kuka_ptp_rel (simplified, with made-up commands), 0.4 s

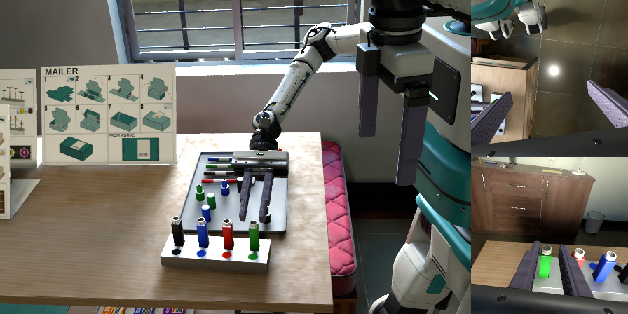R joints 56 63 -90 104 -20 22 -102, 462 -100 890, 32 87 -36, 93 -35 -3, 32. L joints 153 48 -112 114 -43 99 -118, 310 208 1200, 0 0 -100, 0 100 0, 128. Torso joints 381. Base. Camera 599 831 1591, -10 -86 -51, -99 16 -7

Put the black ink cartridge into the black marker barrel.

R: PTP_REL {A1 24.61, A2 7.06, A3 -21.50, A4 6.78, A5 -13.91, A6 -5.81, A7 30.85}
R: GRIP(25.7)
